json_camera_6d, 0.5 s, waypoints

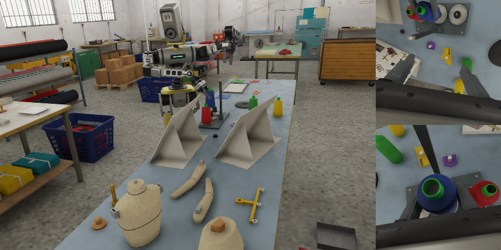R 158 -197 1914, 70 71 1, -36 36 -86, 57. L 270 -426 1899, -4 99 11, 53 -7 84, 88. Base. Camera 712, -6 -93 -37
{"right": {"position": [0.158, -0.197, 1.914], "rotation": [0.617, -0.599, -0.510, -0.361, 0.360, -0.860], "gripper": 0.057}, "left": {"position": [0.270, -0.426, 1.899], "rotation": [-0.846, -0.090, 0.525, 0.532, -0.068, 0.844], "gripper": 0.088}, "base": [0.000, 0.000, 0.000]}

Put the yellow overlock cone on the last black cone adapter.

{"right": {"position": [0.158, -0.197, 1.914], "rotation": [0.618, -0.599, -0.510, -0.361, 0.360, -0.860], "gripper": 0.047}, "left": {"position": [0.353, -0.403, 1.910], "rotation": [-0.987, -0.068, -0.146, -0.148, 0.028, 0.989], "gripper": 0.088}, "base": [0.000, 0.000, 0.000]}
